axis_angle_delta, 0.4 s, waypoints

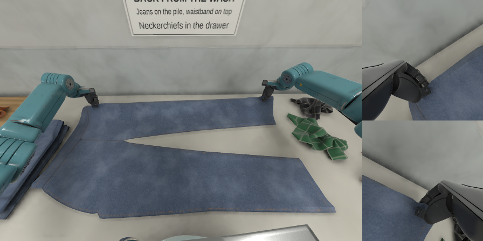R 648 -510 901, 0 0 -100, 90 -45 0, 0, tips 16 42 123, 19 56 125, 5 55 124. L 708 387 889, 0 0 -100, -98 -20 0, 0, tips 18 -43 123, 23 -57 125, 4 -56 124. Base. Head -6 48. Camera 160 -8 1327, 67 -7 -74, -11 -99 0

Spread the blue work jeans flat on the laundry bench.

right position: -2.4 0.3 4.4; rotation: 0.56 0.83 -0.03 0.2; thumb: 0.2 2.5 -1.2; index: 0.1 -1.7 -0.7; middle: 0.0 -0.8 -0.4
left position: -1.8 0.4 3.3; rotation: -0.38 0.81 0.44 0.1; thumb: 0.1 -2.4 -1.1; index: -0.3 1.9 -0.8; middle: 0.1 0.8 -0.3
base: 0.0 0.0 0.0
